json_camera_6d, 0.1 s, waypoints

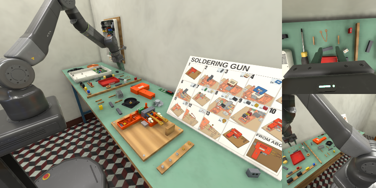R -162 -214 1077, 26 76 59, 64 32 -70, 42. Base. Camera 402, -5 -88 -47
{"arm": {"position": [-0.162, -0.214, 1.077], "rotation": [0.725, -0.557, 0.405, 0.639, 0.325, -0.697], "gripper": 0.042}, "base": [0.000, 0.000, 0.000]}

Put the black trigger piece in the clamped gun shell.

{"arm": {"position": [-0.198, -0.251, 1.152], "rotation": [0.731, -0.546, 0.409, 0.636, 0.329, -0.698], "gripper": 0.042}, "base": [0.000, 0.000, 0.000]}
